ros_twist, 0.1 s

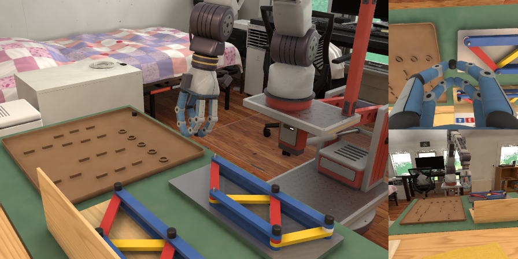R 856 140 119, 20 -1 -98, 1 100 -1, 12, tips 18 -15 146, 18 13 147, -18 7 146, -18 -4 147. Base. Camera 1381 802 508, -57 -71 -42, -78 62 1

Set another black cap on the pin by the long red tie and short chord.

twist: {linear: {x: 0.100, y: 0.209, z: -0.005}, angular: {x: 0.00, y: 0.00, z: 0.00}}
gripper: {position: 0.000}
thumb: {thumb_x: 0.000, thumb_y: 0.000, thumb_z: 0.000}
index: {index_x: 0.000, index_y: 0.000, index_z: 0.000}
middle: {middle_x: 0.000, middle_y: 0.000, middle_z: 0.000}
ring: {ring_x: 0.000, ring_y: 0.000, ring_z: 0.000}
cmd_vel: {linear: {x: 0.000, y: 0.000}, angular: {z: 0.00}}
